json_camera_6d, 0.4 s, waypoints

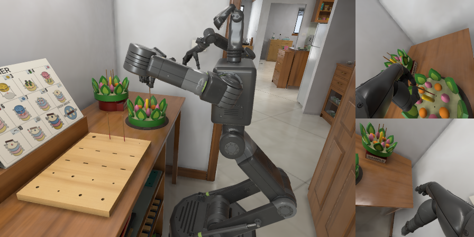R 86 -340 1443, -6 91 40, -81 -28 51, 96, tips 15 -12 123, 21 106 124, 4 106 125, -13 107 122, -28 104 102. L -158 -170 1224, -10 88 47, 50 45 -74, 0, tips 17 -38 106, 19 -53 108, 7 -45 63, -10 -43 56, -22 -42 51. Base. Camera 536, 5 -91 -40
{"right": {"position": [0.086, -0.340, 1.443], "rotation": [-0.580, 0.296, -0.759, -0.812, -0.278, 0.513], "gripper": 0.096, "thumb": [0.015, -0.012, 0.123], "index": [0.021, 0.106, 0.124], "middle": [0.004, 0.106, 0.125], "ring": [-0.013, 0.107, 0.122], "little": [-0.028, 0.104, 0.102]}, "left": {"position": [-0.158, -0.170, 1.224], "rotation": [0.858, -0.162, 0.488, 0.504, 0.451, -0.736], "gripper": 0.000, "thumb": [0.017, -0.038, 0.106], "index": [0.019, -0.053, 0.108], "middle": [0.007, -0.045, 0.063], "ring": [-0.010, -0.043, 0.056], "little": [-0.022, -0.042, 0.051]}, "base": [0.000, 0.000, 0.000]}

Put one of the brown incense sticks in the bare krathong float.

{"right": {"position": [0.086, -0.340, 1.443], "rotation": [-0.580, 0.296, -0.758, -0.812, -0.279, 0.512], "gripper": 0.096, "thumb": [0.015, -0.012, 0.123], "index": [0.021, 0.106, 0.124], "middle": [0.004, 0.106, 0.125], "ring": [-0.013, 0.107, 0.122], "little": [-0.028, 0.104, 0.102]}, "left": {"position": [-0.159, -0.164, 1.226], "rotation": [0.858, -0.162, 0.488, 0.504, 0.452, -0.736], "gripper": 0.000, "thumb": [0.018, -0.044, 0.103], "index": [0.020, -0.047, 0.104], "middle": [0.007, -0.045, 0.063], "ring": [-0.011, -0.042, 0.056], "little": [-0.021, -0.041, 0.051]}, "base": [0.000, 0.000, 0.000]}
